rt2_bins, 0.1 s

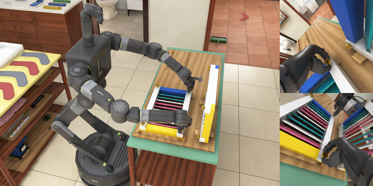R 612 -189 79, 0 0 -100, 11 99 0, 22, tips 15 29 125, 24 65 126, 7 66 125, -10 40 66, -22 39 60. L 611 192 78, 0 0 -100, -22 -98 0, 22, tips 16 -28 124, 24 -65 126, 7 -65 126, -10 -40 66, -22 -39 59. Base. Camera 703 -1222 1171, -24 74 -63, 96 28 -3

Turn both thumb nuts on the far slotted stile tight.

0 128 128 128 128 128 96 242 128 133 127 128 126 127 128 126 127 128 128 128 128 128 128 128 128 128 128 128 97 241 128 124 127 128 130 127 127 131 127 128 128 128 128 128 128 128 128 128
